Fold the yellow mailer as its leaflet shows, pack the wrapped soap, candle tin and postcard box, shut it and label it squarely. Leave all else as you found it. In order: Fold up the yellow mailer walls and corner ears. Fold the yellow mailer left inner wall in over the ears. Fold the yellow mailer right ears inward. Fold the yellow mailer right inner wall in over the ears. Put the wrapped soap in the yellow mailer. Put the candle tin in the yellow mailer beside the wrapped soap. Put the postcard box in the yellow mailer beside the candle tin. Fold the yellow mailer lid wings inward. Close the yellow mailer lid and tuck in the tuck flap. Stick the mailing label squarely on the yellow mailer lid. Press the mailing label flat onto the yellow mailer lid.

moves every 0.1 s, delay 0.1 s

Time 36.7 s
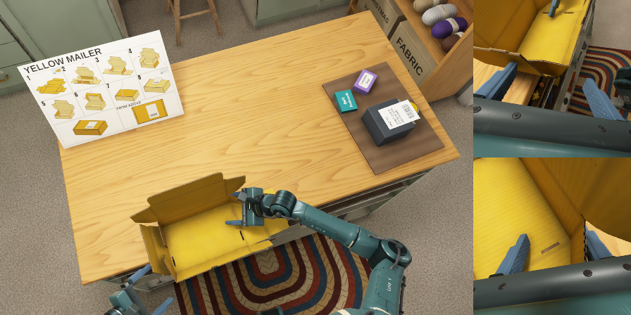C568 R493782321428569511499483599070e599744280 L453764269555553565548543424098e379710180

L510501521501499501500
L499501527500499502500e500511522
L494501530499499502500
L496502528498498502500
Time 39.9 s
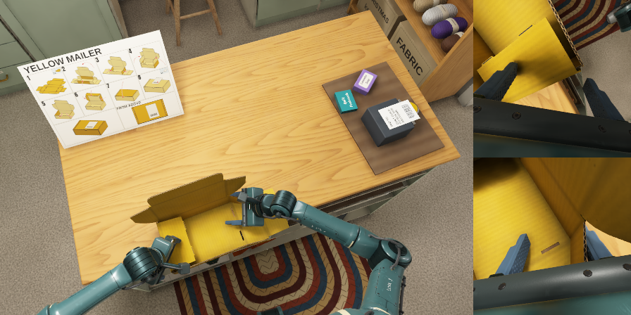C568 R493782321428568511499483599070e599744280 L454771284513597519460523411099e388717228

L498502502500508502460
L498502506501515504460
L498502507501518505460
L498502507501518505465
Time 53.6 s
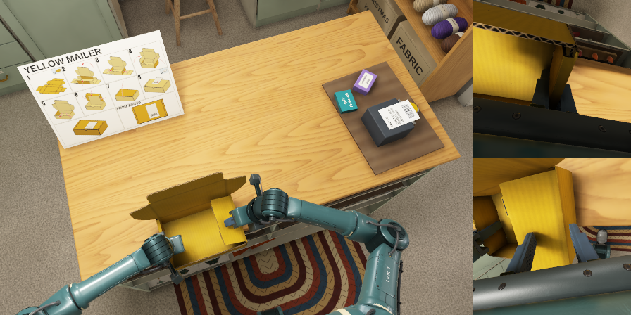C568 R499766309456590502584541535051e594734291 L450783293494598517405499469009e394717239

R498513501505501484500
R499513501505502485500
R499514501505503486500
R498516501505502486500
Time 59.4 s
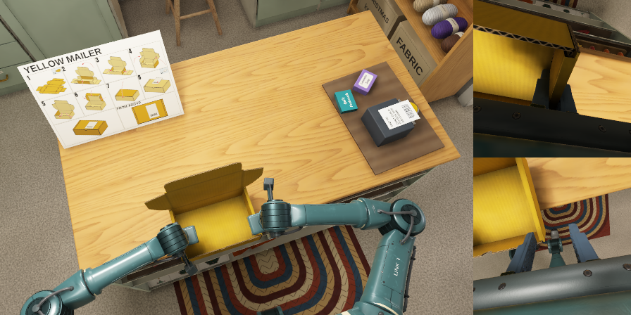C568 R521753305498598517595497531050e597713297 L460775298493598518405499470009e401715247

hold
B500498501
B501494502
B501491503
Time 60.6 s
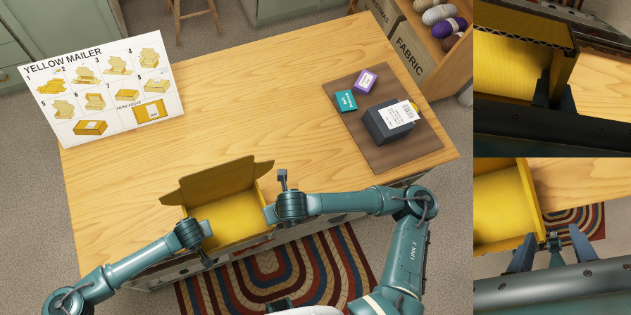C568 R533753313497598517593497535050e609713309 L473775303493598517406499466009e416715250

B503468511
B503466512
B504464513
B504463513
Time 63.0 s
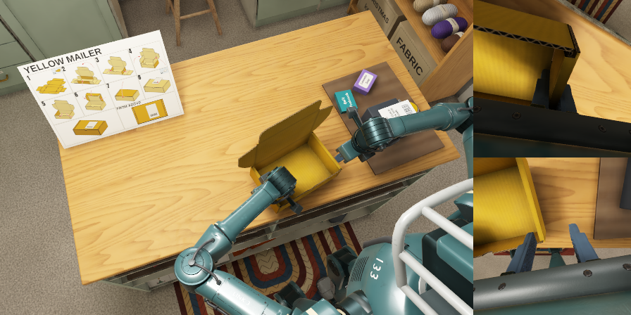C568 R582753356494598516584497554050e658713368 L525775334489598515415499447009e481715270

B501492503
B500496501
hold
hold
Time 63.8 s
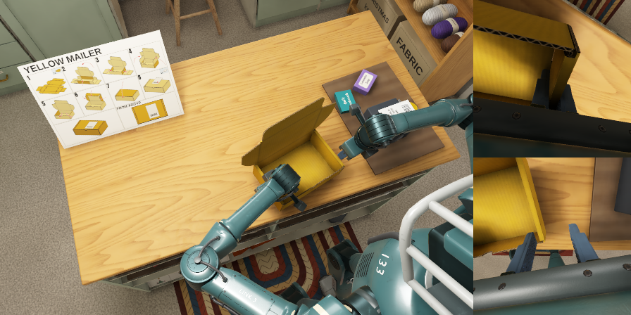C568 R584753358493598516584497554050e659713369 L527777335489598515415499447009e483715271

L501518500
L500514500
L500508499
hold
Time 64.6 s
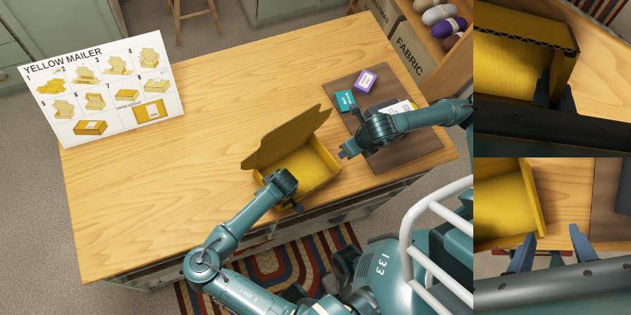C568 R585754362492598516583497556056e664713368 L527783335490598516416500446017e483718271

R513505532501495502540 L500462497499497500500
R512504532501495502537 L498458496500494498500
R512504531501495502500 L495465497501492495500
R512503531501495502500 L489474499504488490500
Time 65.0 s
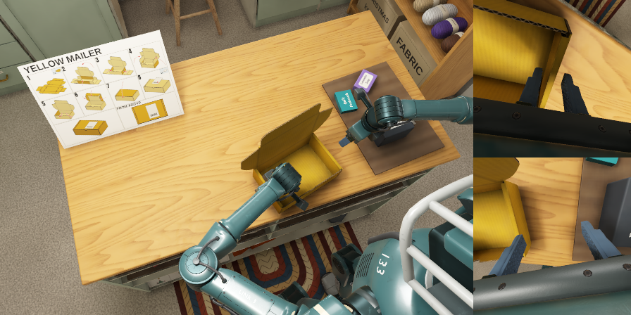C568 R591756377488598516577499563097e673712365 L526766334492599515420502440030e481711269

R512502531501495502500 L484482501506483486500
R512502531501495501500 L480488500506480482500
R513503531501496501500 L478491500506480480500
R512504532501496502500 L479492500506480479500
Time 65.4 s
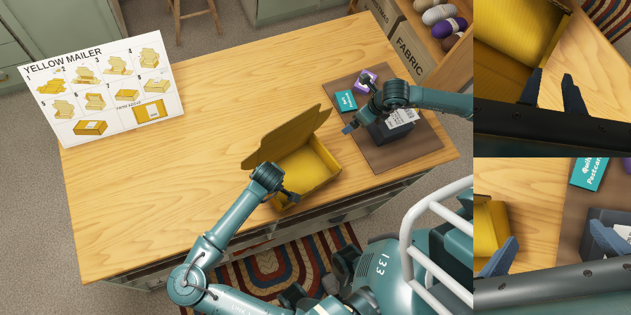C568 R596757389485598516573500568107e678711363 L519760334508597523440523424030e475712255

R512504531501495502500 L481492500505481478500
R512504531502494502500 L481492500504482476500
R512504531502495502500 L480491501502482475500
R512505531502495502500 L479491502501483475500
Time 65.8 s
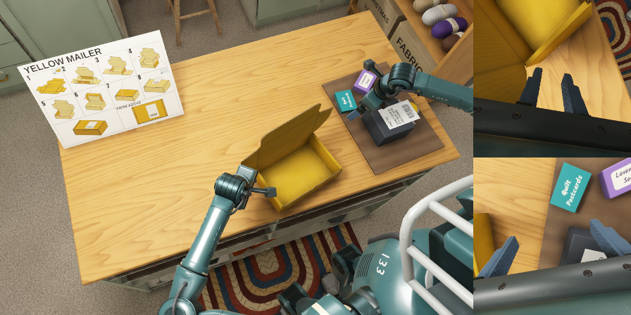C568 R601759403481597517567500574107e680711362 L510757334533588535475544414030e472715241

R512507531502495502500 L479491503500485475500
R512508531501496502500 L480491504498486474500
R512509530501496502500 L481491506497486474500
R512510530502495502500 L481492507496487474500
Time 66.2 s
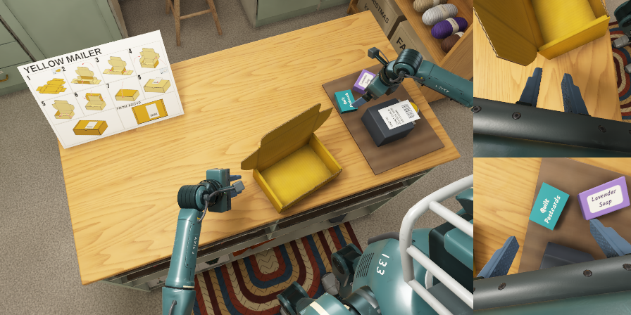C568 R606762417477596517562501578107e679712362 L501753335555571544513544411030e472718236

R511511529502495502500 L480492508494488473500
R510512529502495501500 L479491510492489473500
R511514529502496501500 L478491512491490473500
R511516528502496502500 L478492513490491474500
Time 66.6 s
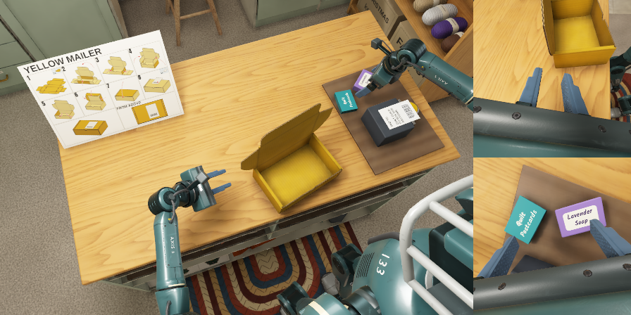C568 R610768430474595517556501583107e675714364 L492749339571550549544524413030e474722241

R511515526502495502500 L480493513490493476500
R506509516502497501500 L488495508493496485500
hold
L500500500
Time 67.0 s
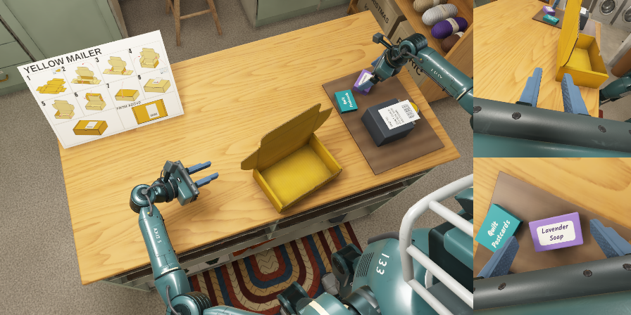C568 R614773438471594517551500586107e671716365 L485746343579534551554499416030e476723248

hold
R500503500
R501512501
R502521501
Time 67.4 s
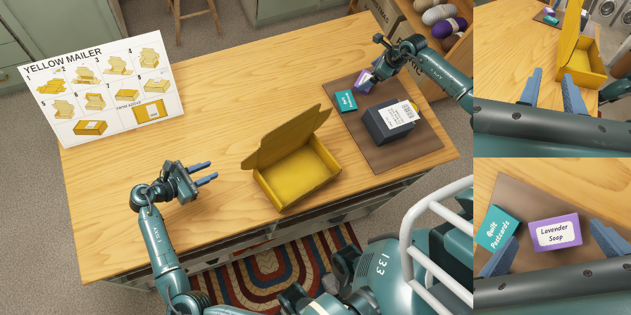C568 R614775438471594518552500586107e671716365 L485746343579534551554499416030e476723248

R502523501
R501518501
R501510501
R500503500
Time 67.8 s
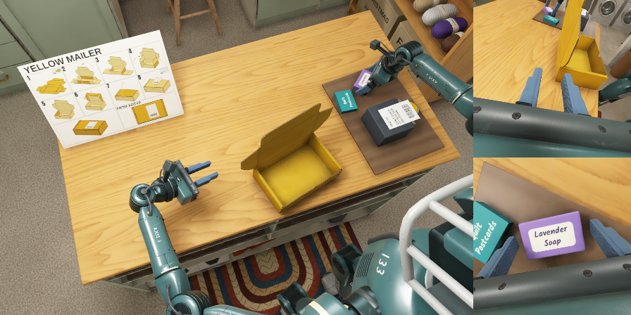C568 R615783439471594518552500586107e669719365 L485746343579534551554499416030e476723248

hold
hold
R500500500
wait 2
R499499500
hold
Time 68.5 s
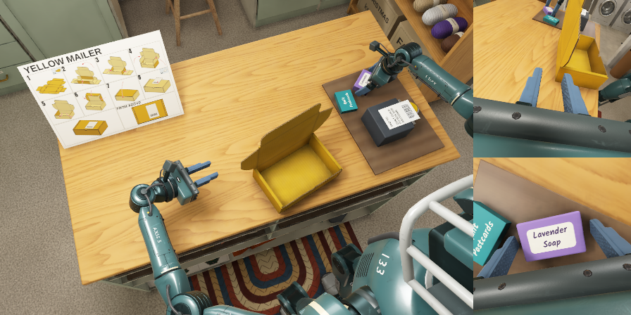C568 R614783439471594518552500586107e669719365 L485746343579534551554499416030e476723248

hold
hold
R500500500500500500460
R500500500500500500460
R500500500500500500460
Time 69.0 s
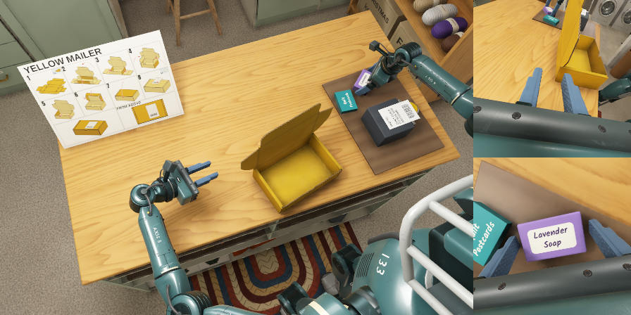C568 R614783439471594518552500586095e669719365 L485746343579534551554499416030e476723248

R500500500500500500460
R500500500500500500460
R500500500500500500490
R500491500500500500490
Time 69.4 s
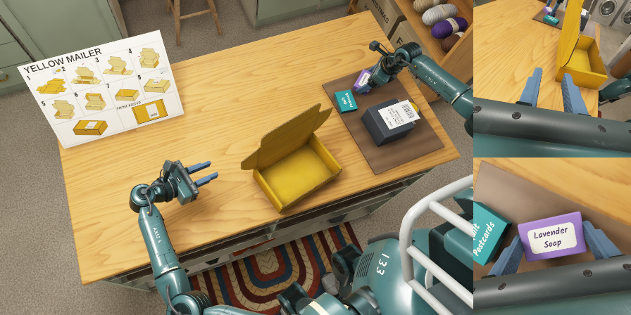C568 R614783438471594517552500586085e669719365 L485746343579534551554499416030e476723248

R500474499500500500490
R496464490500497500500
R490466473500492499500
R485471461499489498500e520486494
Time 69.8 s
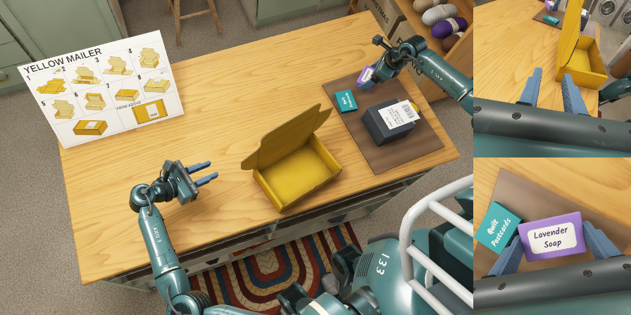C568 R612769431471594516545499589085e675715364 L485746343579534551554499416030e476723248

R483474457499488498500e516488495
R482476456499488498500e512490496
R482478455499488499500
R481480454498487499500
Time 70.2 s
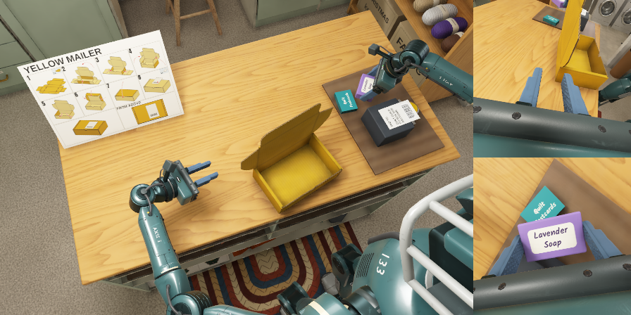C568 R604758412471595510528498596085e681710362 L485746343579534551554499416030e476723248

R479481454498487499500
R478485454499488499500
R477489454499488500500
R475492454499487500500
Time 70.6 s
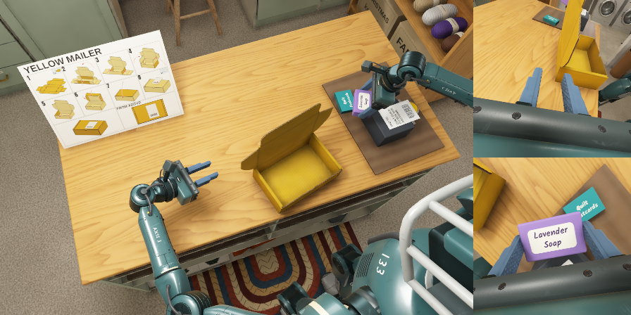C568 R595752392470595504510499599085e682709361 L485746343579534551554499416030e476723248

R473495455499487499500
R470498456499487500500
R468502458499487500500
R466505460499487500500e473506511
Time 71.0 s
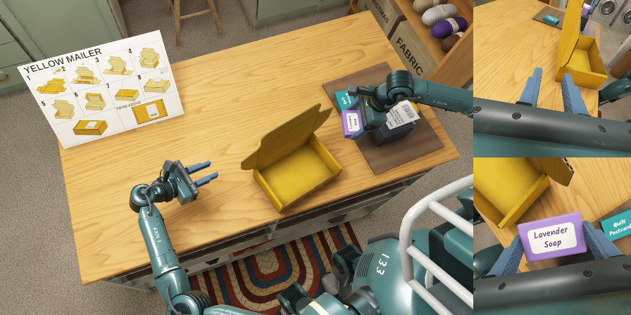C568 R582752373471596497490500600085e674711365 L485746343579534551554499416030e476723248

R464507463499487500500e469507511
R462508466499488501500e464508510
R460510468499488501500
R459510470500488501500
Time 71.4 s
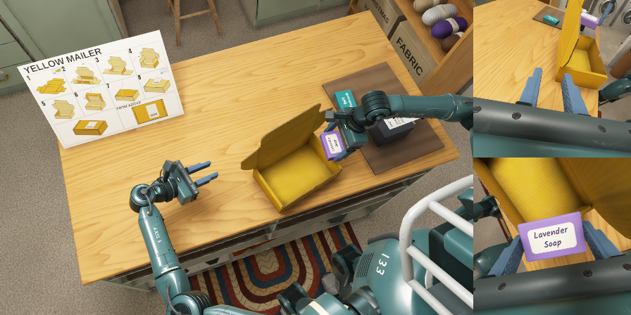C568 R565756358471595491472501596085e658715369 L485746343579534551554499416030e476723248

R458511472500488501500
R457511474500488502500
R456511475499488502500
R455511477499488502500
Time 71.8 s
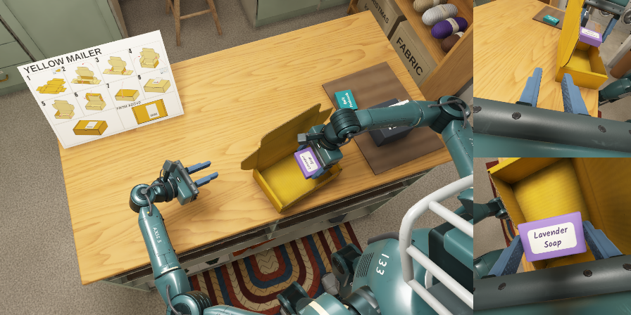C568 R546761346472595484455501589085e638719370 L485746343579534551554499416030e476723248

R454511477500488502500
R465508483500491502500
R484503493500496502500
hold
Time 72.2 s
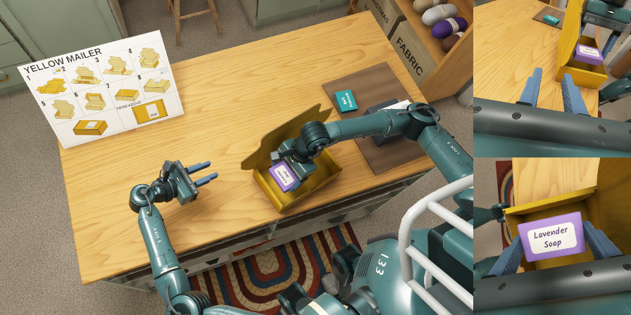C568 R534764339472594481445500584085e624721366 L485746343579534551554499416030e476723248

R501500501
R500500500500500500500
R501508500
R502523500
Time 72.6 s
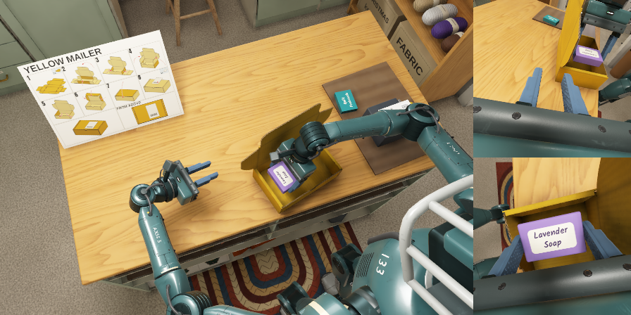C568 R534765340471594481445500584085e624722366 L485746343579534551554499416030e476723248

R502535500
R501540500
R501535500
R501525500
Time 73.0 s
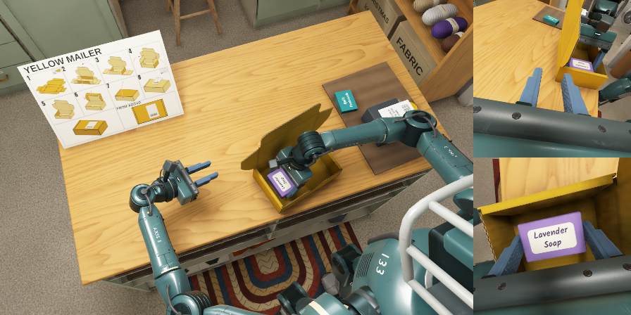C568 R535782339471594481445500584085e626729364 L485746343579534551554499416030e476723248

R500513500
hold
R501506501
hold
hold
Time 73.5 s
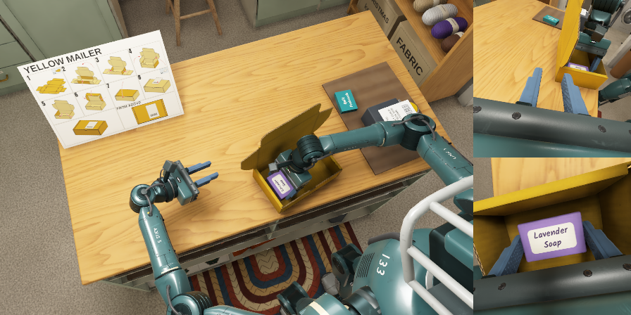C568 R535783339470594481445500584085e626730364 L485746343579534551554499416030e476723248

R500500500500500500500
hold
hold
hold
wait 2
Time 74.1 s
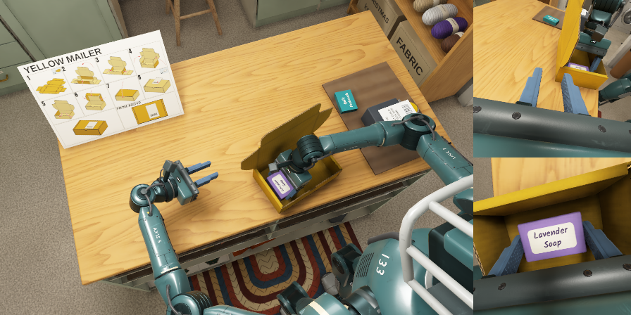C568 R535783339470594481445500584085e626730364 L485746343579534551554499416030e476723248

hold
hold
R500500500500500500513
hold
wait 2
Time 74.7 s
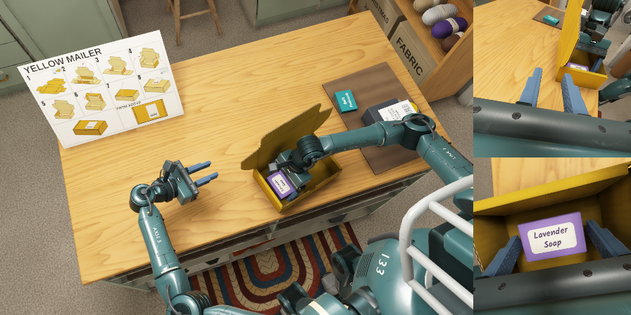C568 R535783339471594481445500584098e626730364 L485746343579534551554499416030e476723248

R500497500
R500485500500500499500
R502472501
R507463501
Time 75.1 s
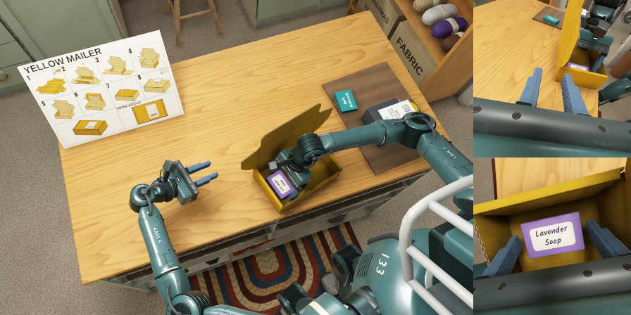C568 R535776340471594481445500584098e626727365 L485746343579534551554499416030e476723248

R516461504501499499500
R530467507501499498500
R542475511501499497500
R551482515502499497500
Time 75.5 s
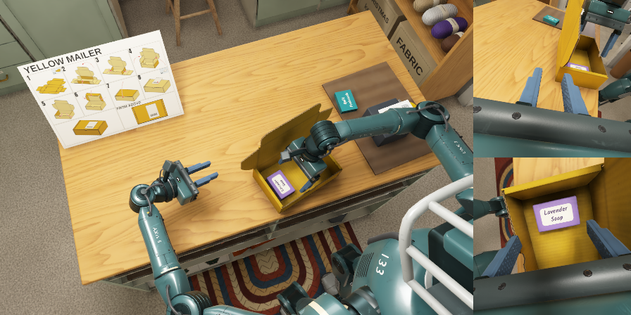C568 R550761344474595483444499583098e636720369 L485746343579534551554499416030e476723248

R556486518502499497500
R557488521502499496500
R558488523502498496500
R556488524502498496500
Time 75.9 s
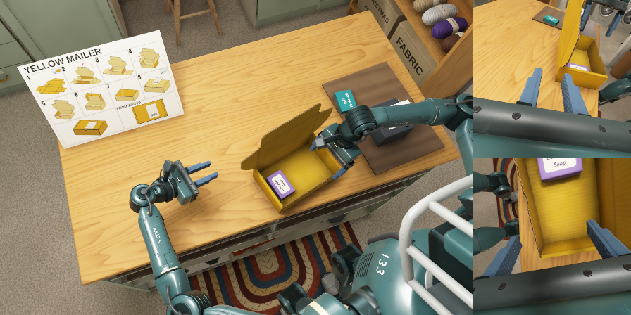C568 R571756352478597486443499582098e658715369 L485746343579534551554499416030e476723248

R556488527502499496500
R554489529502499496500
R553490529502498496500
R553491531502499496500
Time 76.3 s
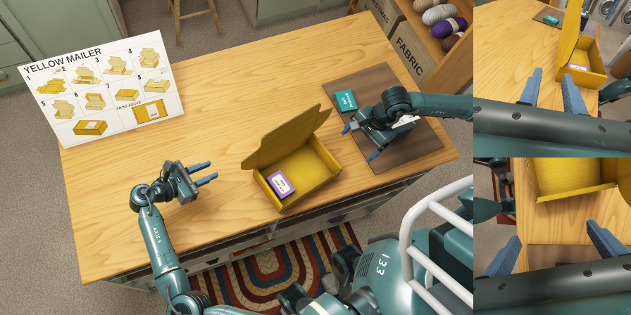C568 R598751367484598490441499581098e679708363 L485746343579534551554499416030e476723248

R553492533502499497500
R551494534502499497500
R550495536502499496500
R549498537503499496500
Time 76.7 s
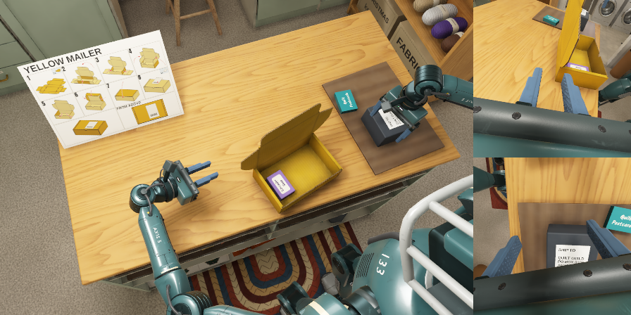C568 R618748381489599493440499580098e693704354 L485746343579534551554499416030e476723248

R548502538503499496500
R548508539502499496500
R544515539502499496500
R540526538503499496500
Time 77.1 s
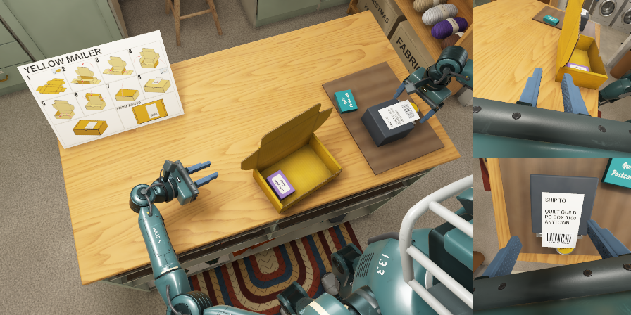C568 R638752398494600496439500579098e698702350 L485746343579534551554499416030e476723248

R534536533503498496500
R524547524503498496500
R514550516503499497500
R505532507
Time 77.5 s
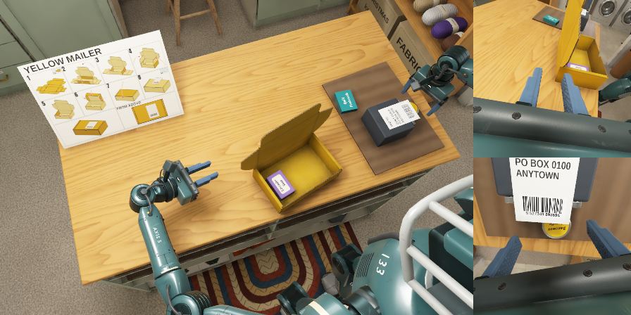C568 R650772409499600499437501578098e697705350 L485746343579534551554499416030e476723248

R500511502501500499500
hold
hold
R500511502501500500483
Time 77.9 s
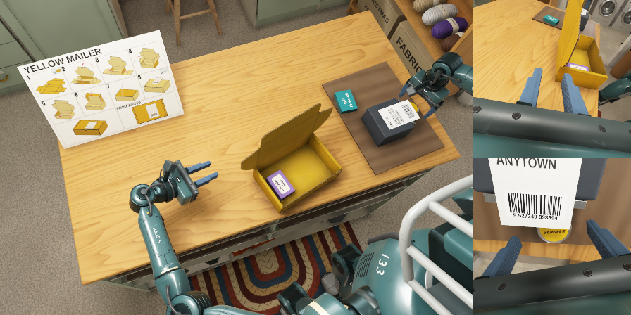C568 R650773409500600500437500578098e697706351 L485746343579534551554499416030e476723248

R500522504e495502505
R500524503
R500518502
R501511500
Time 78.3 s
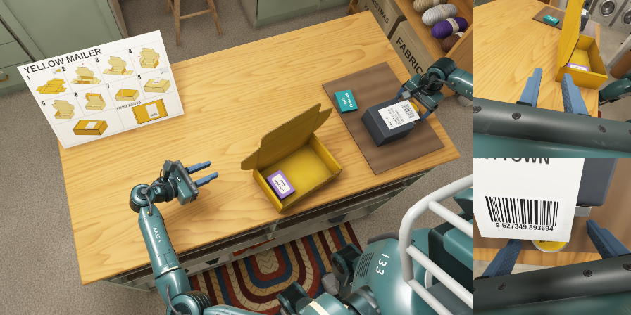C568 R650783410500600500437500577089e695707352 L485746343579534551554499416030e476724248

hold
hold
hold
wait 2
R500500500500500500460
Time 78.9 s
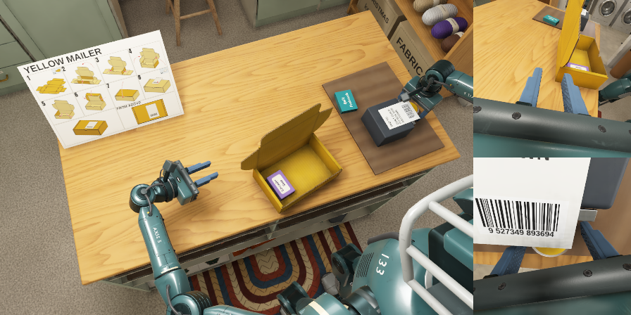C568 R650783410500600500437500577081e695708352 L485746343579534551554499416030e476724248

R500500500500500500460
R500500500500500500460
R500500500500500500460
R500500500500500500460
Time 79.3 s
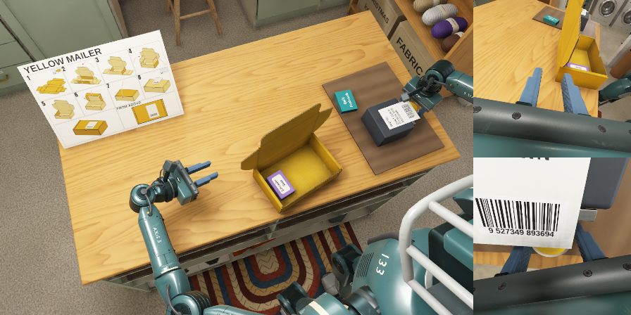C568 R650783410500600500437500577057e695708352 L485746343579534551554499416030e476724248

R500500500500500500490
R504491502500500500490
R512476505500500500490
R517463499
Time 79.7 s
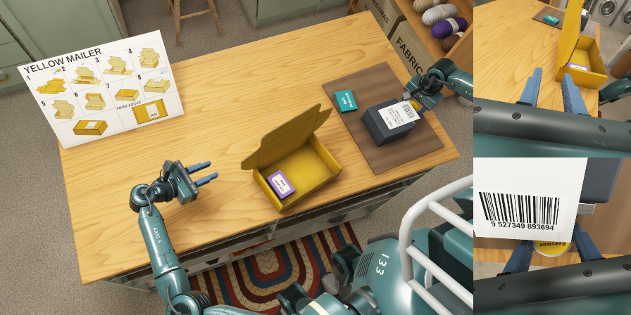C568 R653776412500600500437500578056e696706351 L485746343579534551554499416030e476724248

R517457485500501500500
R514456473499502500500
R510456468
R503460464499502500500
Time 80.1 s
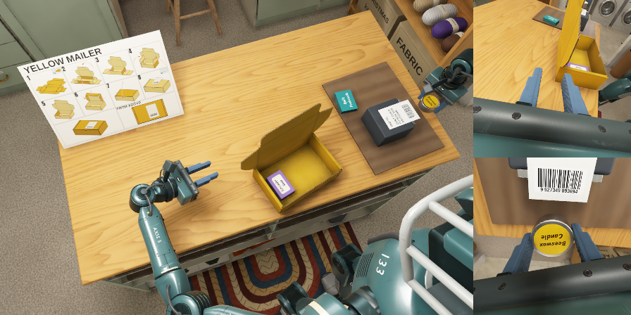C568 R659757400500600501438500579056e705699342 L485746343579534551554499416030e476724248

R496464461
R485471459499502500500
R473480460
R463491462499502500500
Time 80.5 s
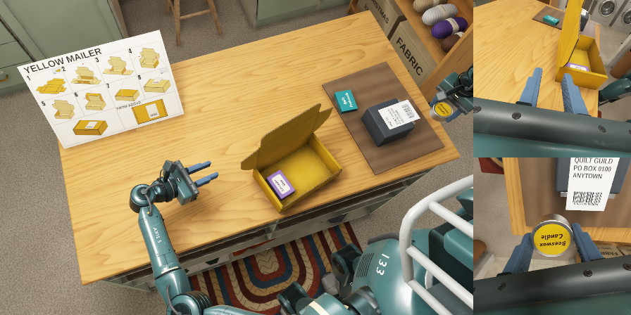C568 R651746383500600501440500580056e710695335 L485746343579534551554499416030e476724248

R457500468
R453507473499501500500
R450511476500501500500
R450513479500501500500
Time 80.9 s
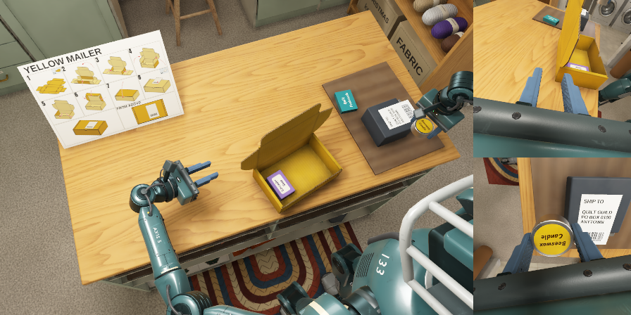C568 R630749371501600500442500582056e703699344 L485746343579534551554499416030e476724248

R451514482500501500500e468515534
R450514483e461516534
R448514485500501500500
R449514486
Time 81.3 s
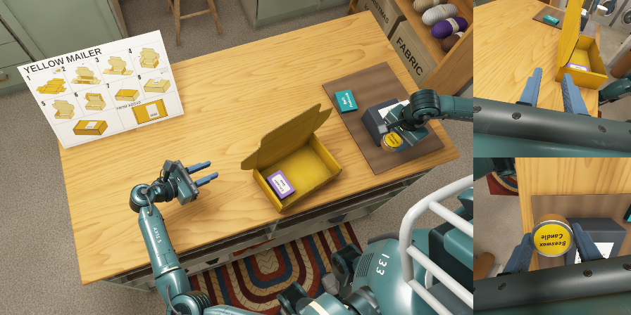C568 R611754364501600500443500582056e686707359 L485746343579534551554499416030e476724248

R449514487
R448513487501501501500
R448512488
R447510489
